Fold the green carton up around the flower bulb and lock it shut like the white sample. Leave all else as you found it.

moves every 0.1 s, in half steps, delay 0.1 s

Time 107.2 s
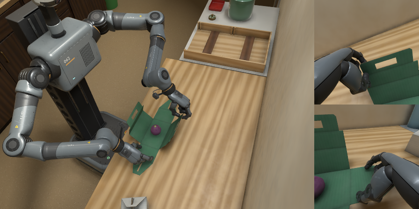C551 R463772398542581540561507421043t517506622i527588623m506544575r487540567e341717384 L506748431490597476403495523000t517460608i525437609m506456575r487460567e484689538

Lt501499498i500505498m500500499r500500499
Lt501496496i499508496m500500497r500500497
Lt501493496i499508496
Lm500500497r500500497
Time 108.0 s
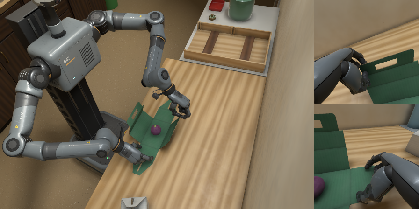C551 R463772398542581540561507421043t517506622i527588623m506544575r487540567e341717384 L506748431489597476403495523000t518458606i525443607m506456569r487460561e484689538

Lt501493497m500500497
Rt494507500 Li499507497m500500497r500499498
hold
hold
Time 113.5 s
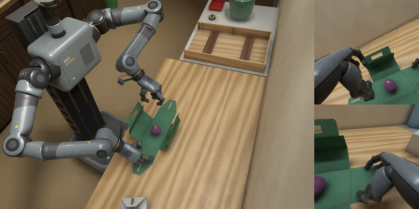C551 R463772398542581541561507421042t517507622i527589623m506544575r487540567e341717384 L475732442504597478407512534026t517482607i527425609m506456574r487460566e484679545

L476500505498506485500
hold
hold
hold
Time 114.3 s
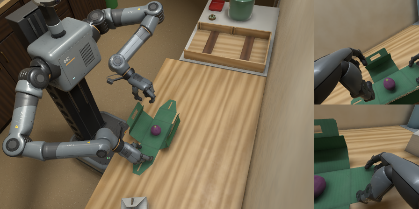C551 R463772398542581540561507421042t517507622i527589623m506544575r487540567e341717384 L468731444515596475411524538031t517485611i527420612m506456578r487460568e484680544

Rt494507500 Lt500544498i504457493m500423528r495438544
Lt501537487i503471492m500426508r493414518
Li502485494m500455492
hold
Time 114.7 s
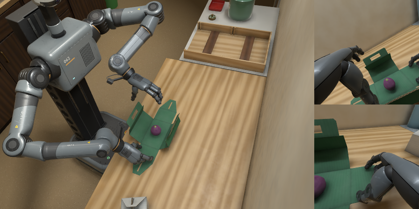C551 R463772398542581540561507421042t517507622i527589623m506544575r487540567e341717384 L468731444515596475411524538096t517533611i532373608m506377612r481386613e484680544

Lt500502497r499491494
hold
L503506497r500499499
Rt494506499 L497526500497500492500e503512494
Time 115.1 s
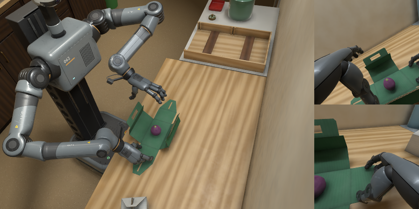C551 R463772398542581540561507421042t517507622i527589623m506544575r487540567e341717384 L468731444515596475411524538096t517537606i532370607m506369608r479369604e484680544

L493550502494502483500e504524487
L496562502492502482500
Rt494506500 L506558497494502483500
L528538488497500489500
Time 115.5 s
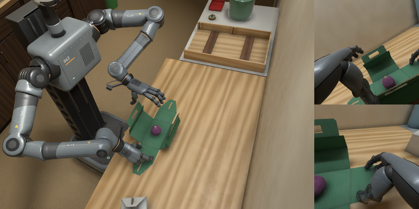C551 R463772398542581540561507421042t517507622i527589623m506544575r487540567e341717384 L468741444525592470414535538096t517536606i532370607m506369608r479369604e484684541

L547518478498500496500
L556506475e500492506
Rt494507500 L557504476e501488501
L557504476e500492503
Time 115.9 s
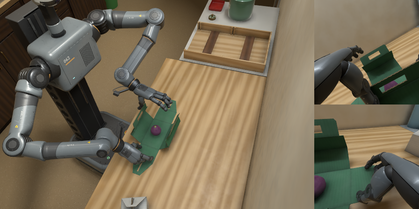C551 R463772398542581540561507421043t517507622i527589623m506544575r487540567e341717384 L477744440528591469416539537096t517536606i532370607m506369608r479369604e484687541

L558504475e501498499
L558504475e501498496
L554506477500500503500e500496497
L539514481505500513500e501494496
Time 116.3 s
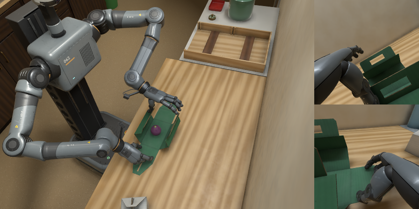C551 R463772398542581540561507421042t517507622i527589623m506544575r487540567e341717384 L489745435528591469416539537096t517537606i532370607m506369608r479369604e484686541

L524520489511500524500
L517522491511500529500
L515522492513500531500t500501500
L515524492513500531500t500501499
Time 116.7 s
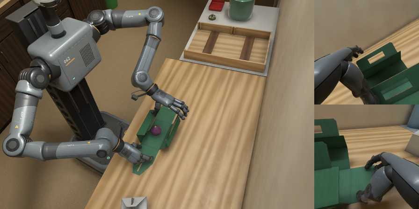C551 R463772398542581540561507421042t517507622i527589623m506544575r487540567e341718384 L493749433512596476410521539096t517537606i532370607m506369608r479369604e484684540

L515524492512500528500
L511514494506500517500t500501499e500490492
L504506496
hold
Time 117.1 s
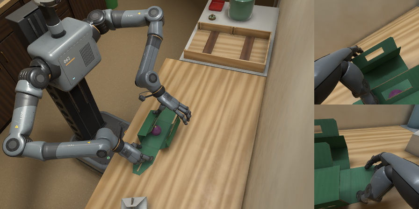C551 R463772398542581540561507421042t517507622i527589623m506544575r487540567e341717384 L495752432496598483408503540096t517537606i532370607m506369608r479369604e484683538

hold
hold
L482498508
L460496520500500497500
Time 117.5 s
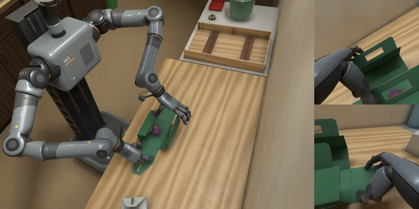C551 R463772398542581541561507421042t517507622i527589623m506544575r487540567e341717384 L494752433496598483408504540096t517537606i532370607m506369608r479369604e484682538

L450494525
L451494523500500497500
L457496517e499492507
L465498514499500499500
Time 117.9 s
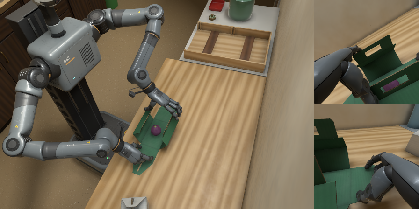C551 R463772398542581540561507421042t517507622i527589623m506544575r487540567e341717384 L483750438499598482409506540096t517537606i532370607m506369608r479369604e484682542

L482498508
L496502502
hold
hold
Rt494506499
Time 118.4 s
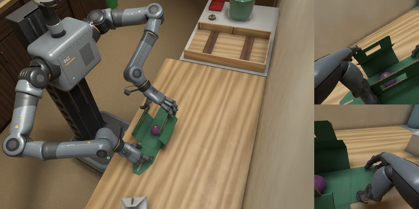C551 R463772398542581540561507421042t517507622i527588623m506544575r487540567e341717384 L479750440499598481409507540096t517537606i532370607m506369608r479369604e484682543

hold
Lt500498502i500503503m500501501r500502501
Rt494506500 Lt500491508i499510509m500507506r502519508
Ri500499500 Lt500483513i498515512m500514512r506565503
Lt500480513i498519513m500519514r507580477
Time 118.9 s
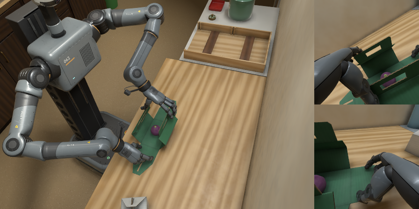C551 R463772398542581540561507421042t517508622i527589623m506544575r487540567e341717384 L479750440499598481409507540096t517532611i531376612m506373612r481383610e484682543

Lt500484508i499513508m500517511r505562454
Li499510505
Rt494507500 Li499506503m500505502r500506482
Li499505502r500501495
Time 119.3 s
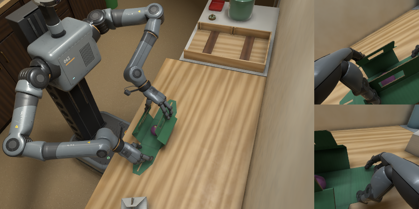C551 R463772398542581540561507421042t517507622i527588623m506544575r487540567e341717384 L479750440499598481409507540096t517514622i529392623m506392625r487459569e484682543

Li500502501
Lt501494502i500499500
Lt501491502i500499500
Lt502481504
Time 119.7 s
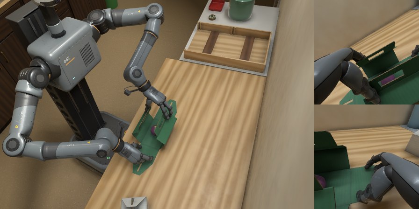C551 R463772398542581540561507421042t517507622i527588623m506544575r487540567e341717384 L479750440499598481409507540096t517511623i529395624m506393625r487460567e484682543

Lt503472503
Lt504472501
Lt504472498
Lt504473495
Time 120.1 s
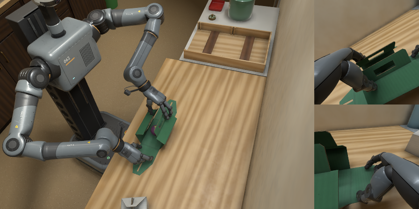C551 R463772398542581540561507421042t517507622i527588623m506544575r487540567e341717384 L479750440499598481409507540070t521481626i529396624m506393625r487460567e484682543

Lt503477494
Lt502486494
Lt500501498
Lt499510501
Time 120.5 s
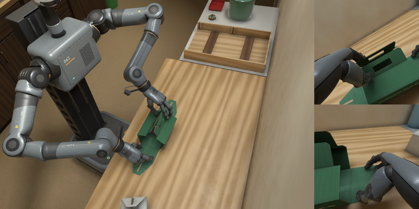C551 R463772398542581540561507421042t517507622i527588623m506544575r487540567e341717384 L479750440499598481409507540046t524457620i529396624m506393625r487460567e484682543

Lt498513502
Lt498515503
Lt498517502
Lt498515502
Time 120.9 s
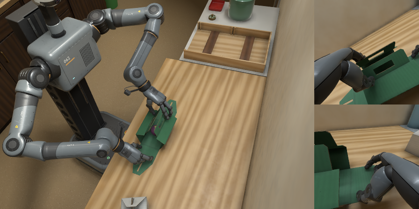C551 R463772398542581540561507421042t517507622i527588623m506544575r487540567e341717384 L479750440499598481409507540062t522473622i529396624m506393625r487460567e484682543

Lt499507501
Lt501494501
Lt500497501i500497499m500511502
Lt499507500i499509502
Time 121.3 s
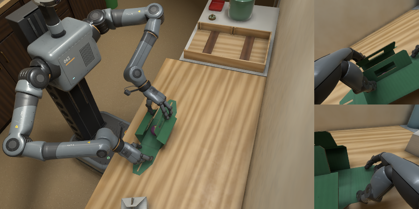C551 R463772398542581540561507421042t517507622i527588623m506544575r487540567e341717384 L479750440499598481409507540069t521480624i529396624m506393625r487460567e484682543

Lt498511500i499511503m500511501
Lt500502499i499511502m500511500
Lt502482499i499511502m500511500
Li499511501m500511499
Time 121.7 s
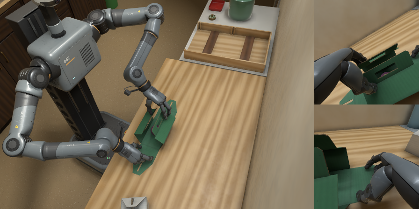C551 R463772398542581540561507421042t517507622i527588623m506544575r487540567e341717384 L479750440499598481409507540061t521486624i528407627m506408626r487460567e484682543

Li499511501m500510499
Lt501492499i499511500m500509500
Lt501493499i499511500
Lt501493499i499511499m500503501
